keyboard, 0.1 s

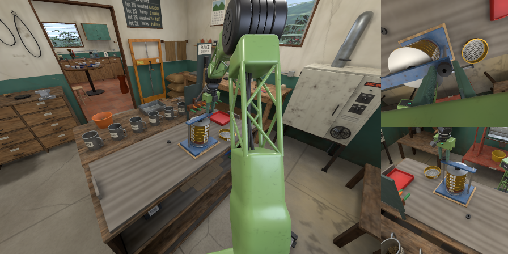R 134 428 846, 0 100 0, 80 0 60, 37. Base. Head -10 33. Camera 681, 0 54 84, 100 0 0

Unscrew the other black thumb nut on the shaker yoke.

> x37
